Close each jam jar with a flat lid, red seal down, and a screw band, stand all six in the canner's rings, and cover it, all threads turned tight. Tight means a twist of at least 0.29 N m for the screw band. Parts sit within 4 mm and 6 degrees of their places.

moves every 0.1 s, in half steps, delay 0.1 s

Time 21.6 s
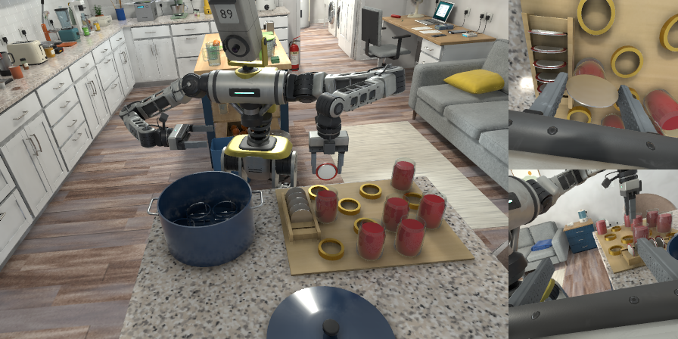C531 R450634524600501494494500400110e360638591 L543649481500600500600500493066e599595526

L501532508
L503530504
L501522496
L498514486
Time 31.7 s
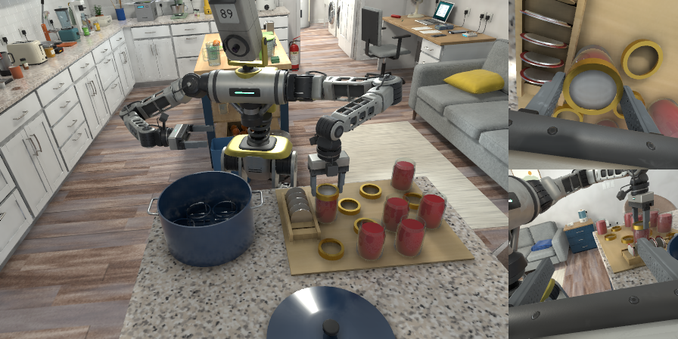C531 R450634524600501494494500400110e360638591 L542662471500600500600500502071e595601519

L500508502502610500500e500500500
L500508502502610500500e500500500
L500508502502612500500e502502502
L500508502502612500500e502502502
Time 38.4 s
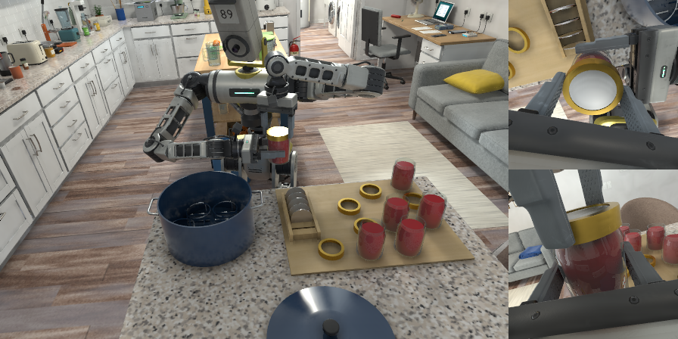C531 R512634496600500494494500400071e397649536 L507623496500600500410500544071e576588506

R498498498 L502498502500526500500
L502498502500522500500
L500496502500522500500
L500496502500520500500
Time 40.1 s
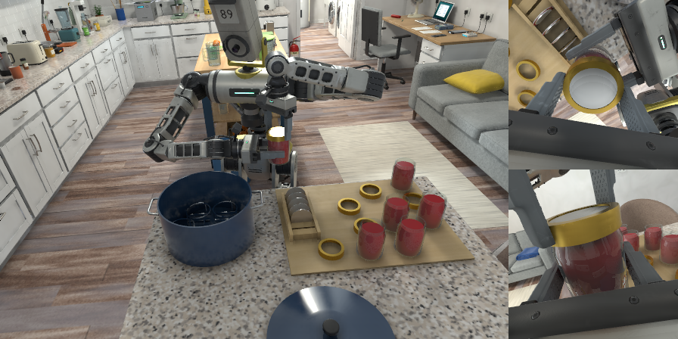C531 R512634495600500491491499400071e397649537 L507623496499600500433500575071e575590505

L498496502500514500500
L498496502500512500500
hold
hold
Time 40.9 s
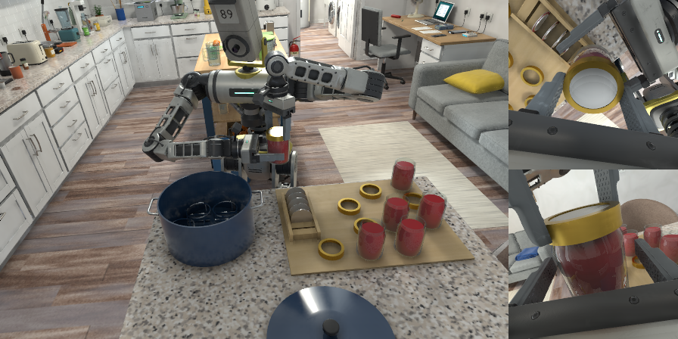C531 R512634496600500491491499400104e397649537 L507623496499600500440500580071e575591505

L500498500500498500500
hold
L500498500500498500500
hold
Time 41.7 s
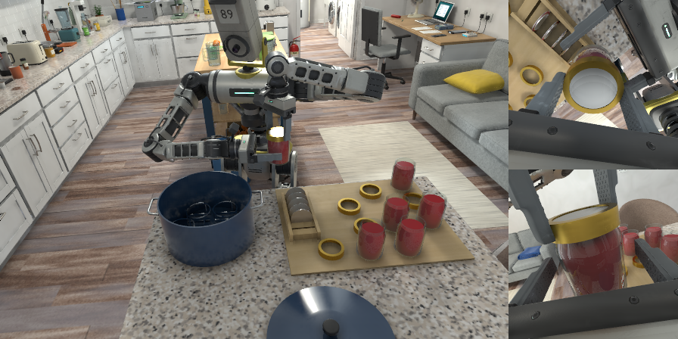C531 R510634496600500493493499400104e396649538 L507623496499600500440500580071e575591505

R388500523 L498496500500496500500
R382500542 L491496491498482500500
R385500558 L481496478498464498500
R388500567 L468498468500440498500e471466496
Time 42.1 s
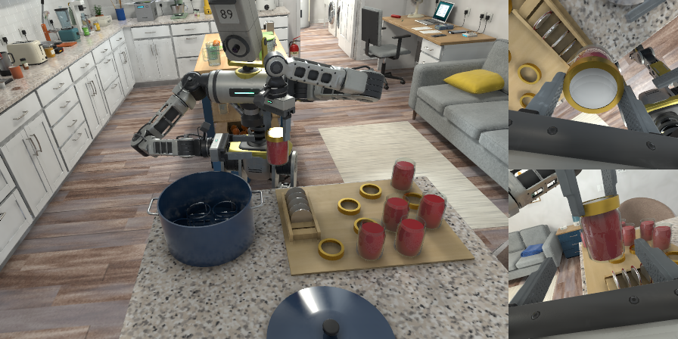C531 R484634503600500492492499400104e381651552 L506623494499600499432500573071e575591504

R390500569 L458498459500420500500e463458497
R392500571 L456496453498406500500e457468492
R400502566 L455496449500400500500e452478488
R422500551 L453498450500398502500e448480489
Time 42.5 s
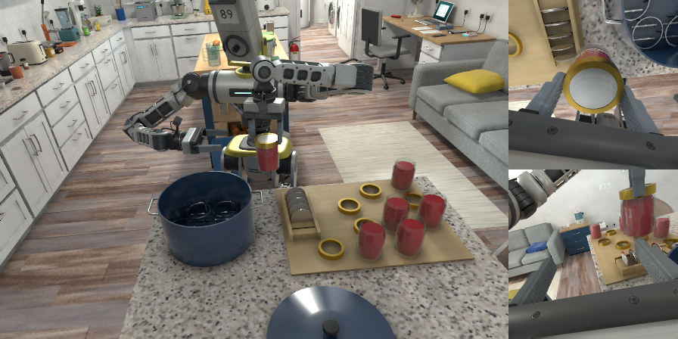C531 R460634517600500492492499400104e366646577 L497623485501600500402501519071e566584502

R446500535 L453498452498398502500e448482491
R472500520 L456498453498398500500e446484491
L456498453500398500500e442486491
L453498452500398500500e439488494
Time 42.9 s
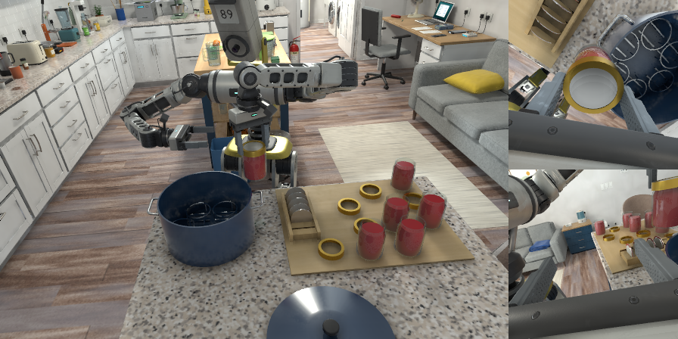C531 R450634524600500493493499400104e361639591 L487623474501600500417501444071e554580500

L453498452500398500500e435490496
L454498454498404500500e435494498
L458498455498414500500e437498500
L467498466498434500500e450500501
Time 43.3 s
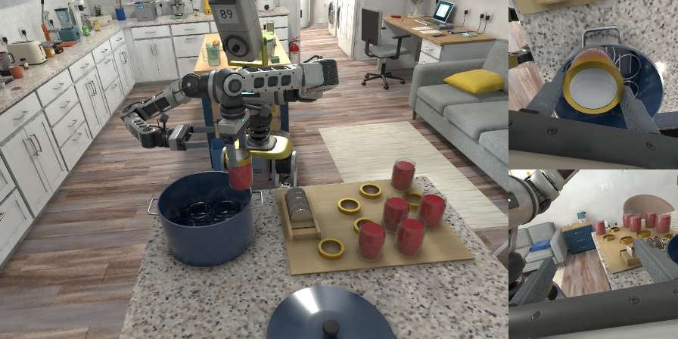C531 R450634524600500493493499400104e361639591 L478624465501600501469501405071e540578499

L477498477498456500500e464502501
L489496489500478502500e482502500
Le496500501
hold
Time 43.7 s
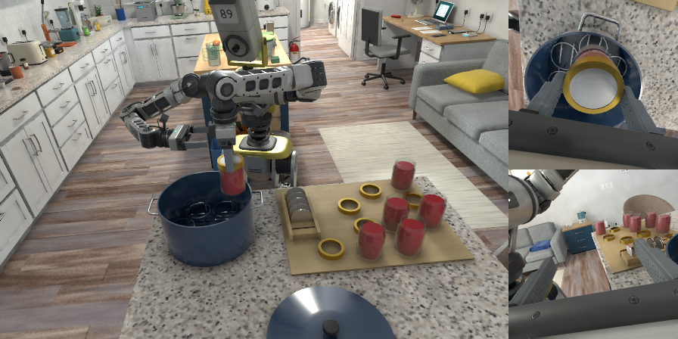C531 R450634524600500493493499400104e361639591 L472624459500600501506501400071e532579499

hold
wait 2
L502524502
L502554502500502498500
L502586502500502498500
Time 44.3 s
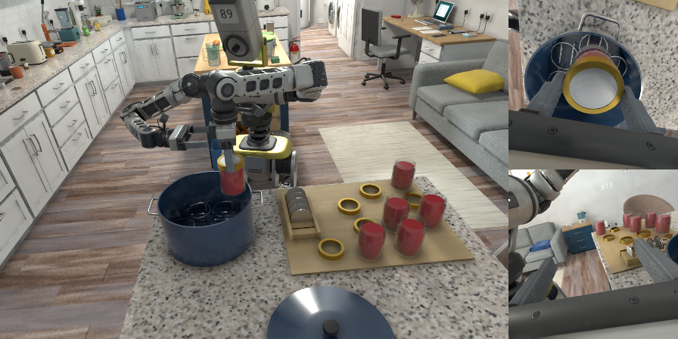C531 R450634524600500493493499400104e361639591 L472626459500600500505500400071e533580498

L500602502
L500600502
L500586500
L500570502e501524494
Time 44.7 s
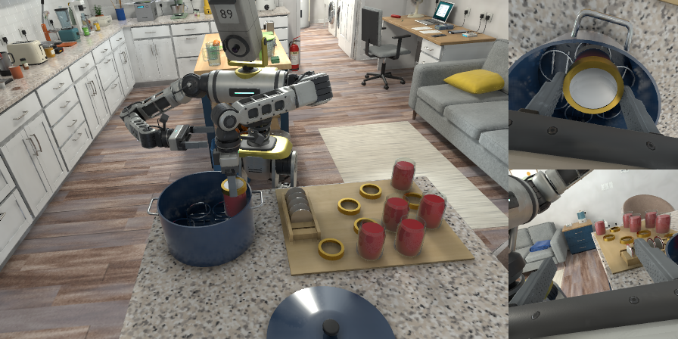C531 R450634524600500493493499400104e361639591 L473647459500600500505500400071e535589495

L500556502
L500540502
L500530502500500500512
L500516500
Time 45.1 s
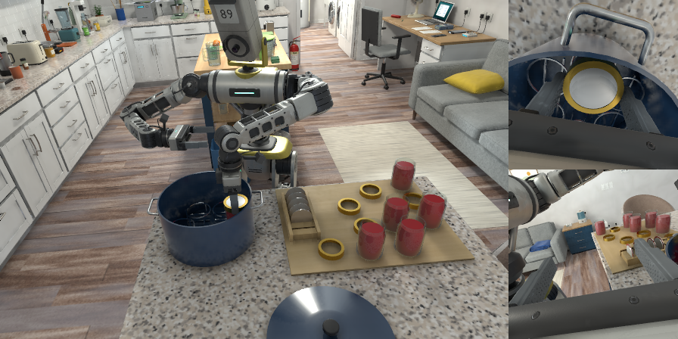C531 R450634524600500493493499400104e361639591 L473661459500600500505500400071e535594493

hold
hold
hold
hold
L500474500
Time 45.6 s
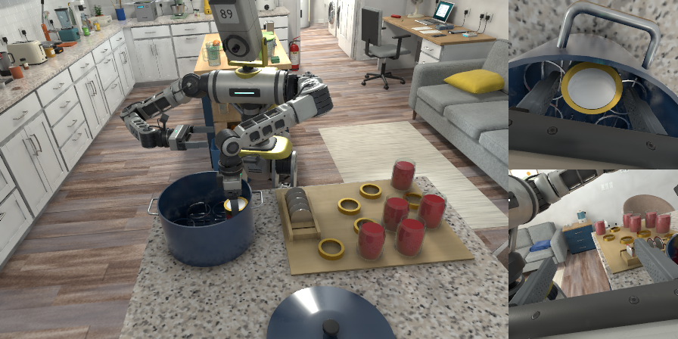C531 R450634524600500493493499400104e361639591 L473663459500600500505500400083e535595493

L500450500
L500440500500504500500
L502446502500510500494
L511450507500522500500
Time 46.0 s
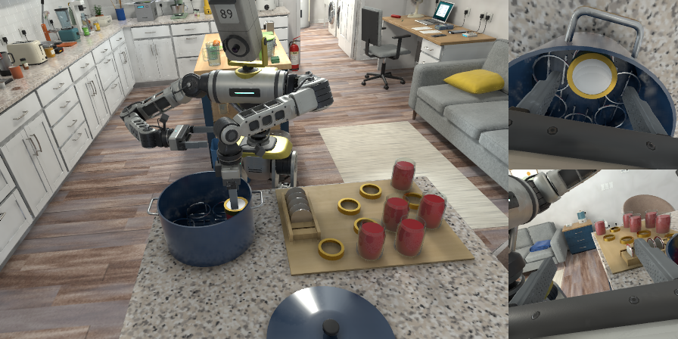C531 R450634524600500493493499400104e361639591 L473653459500600500502500400079e535591494

L524456511500538500500
L543470521500552500500
L562484530500562500500
L586502541502574498500
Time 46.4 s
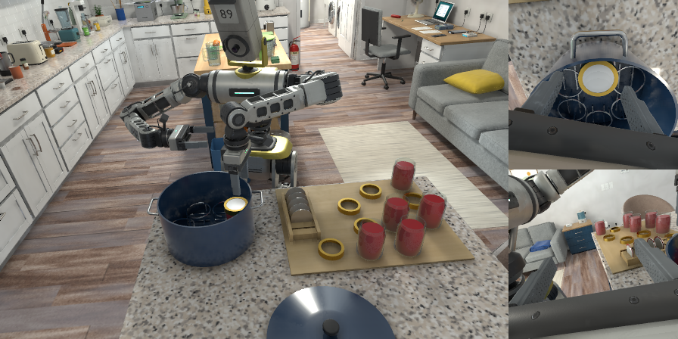C531 R450634524600500493493499400104e361639591 L480645463500600499471499404077e542587495

L602514551502586498500e612508524
L610524554500594500500e617516533
L608530554500596500500e614526541
L600534551502586500500e599532543
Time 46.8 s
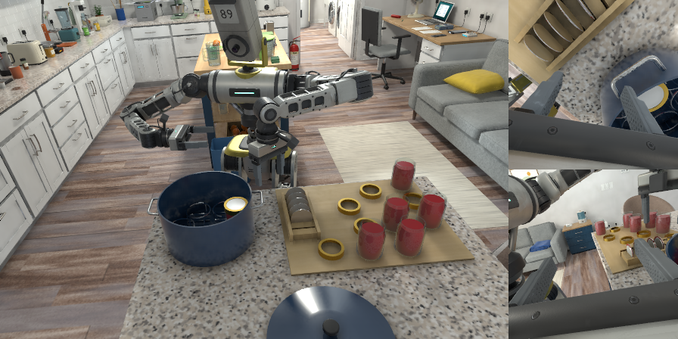C531 R450634524600500493493499400104e361639591 L502648474500600499418499443077e566589500

L586536543502572498500e582530544
L565530532502552498500
L541520521502532498500
L520510512502516500500
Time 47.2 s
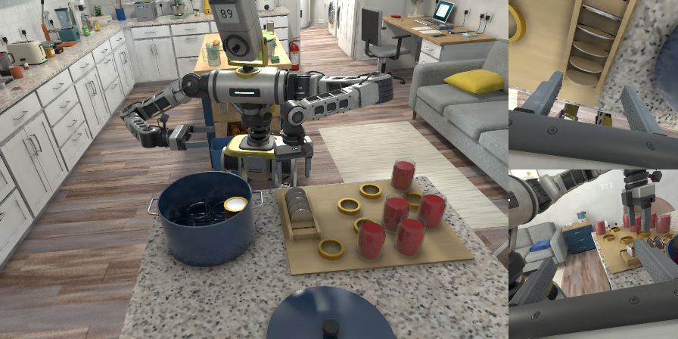C531 R450634524600500493493499400104e361639591 L518654482500600499401500485077e584595510

L506504503
hold
hold
L500520498500500498500
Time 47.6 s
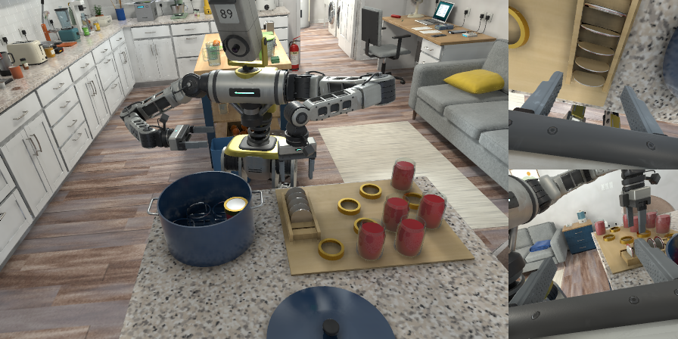C531 R450634524600500493493499400104e361639591 L520655483500600500400500493077e587597511

L500544498
L500566498
L500576498
L500566498
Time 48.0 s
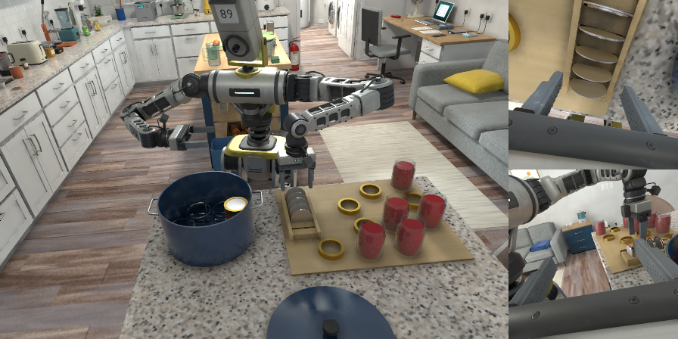C531 R450634524600500493493499400104e361639591 L520666483501600500400501493077e586600510

L500548500
L502534500
L502526500
L500514500
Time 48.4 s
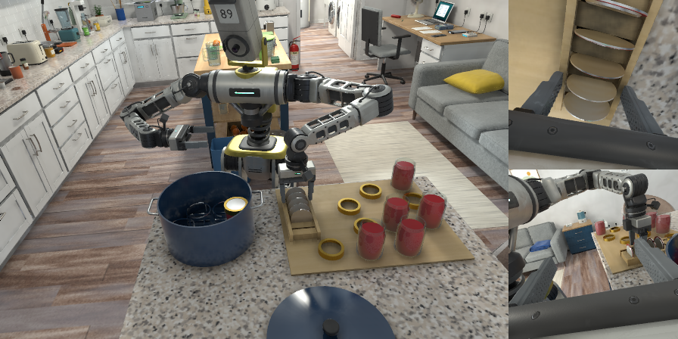C531 R450634524600500493493499400104e361639591 L520677483501600500400501493077e585604509

L498506500
hold
L500500500
L500500500500500500487
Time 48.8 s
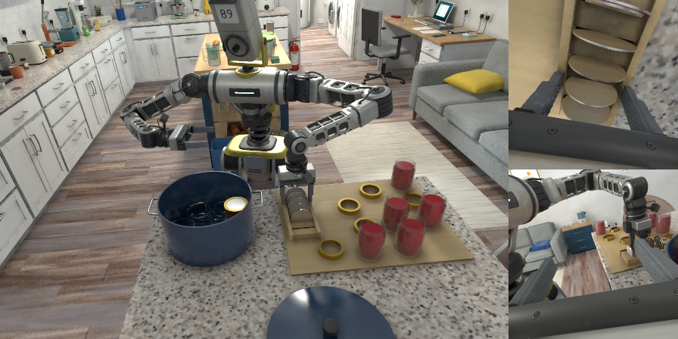C531 R450634524600500493493499400104e361639591 L520678483500600500400500493077e585605508

hold
hold
L500500500500500500496
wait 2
L500496500
L500482500e500486502
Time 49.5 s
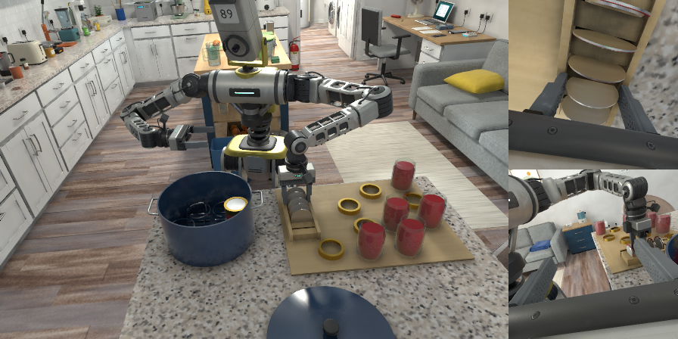C531 R450634524600500493493499400104e361639591 L520678483500600500400500493066e585605508

L500466500
L500468500
L502478498
L501492492
